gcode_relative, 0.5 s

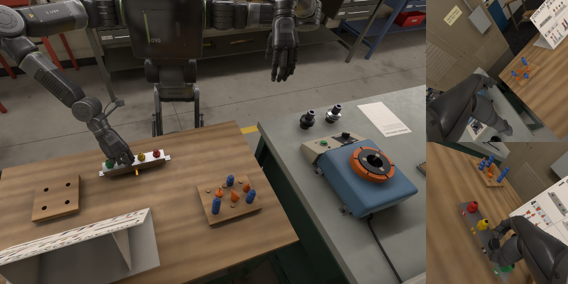R 455 -157 902, -1 0 -100, 72 69 -1, 34, tips 15 22 125, 24 71 125, 7 71 126, -10 40 66, -21 39 60. L 335 351 1223, 0 0 -100, -100 0 0, 96, tips 15 12 123, 21 -106 124, 4 -106 125, -13 -107 122, -28 -104 102. Base. Camera 967 97 1640, -62 9 -78, 7 100 6

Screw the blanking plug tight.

T1 G91 G1 X-0.4 Y-1.4 Z-0.3 A0.3 B-0.6 C-1.4 S17.8
T1 M100 (thumb) 0.0 9.0 0.0
T1 M100 (index) 0.0 -7.2 0.1
T1 M100 (middle) 0.0 -8.2 0.1
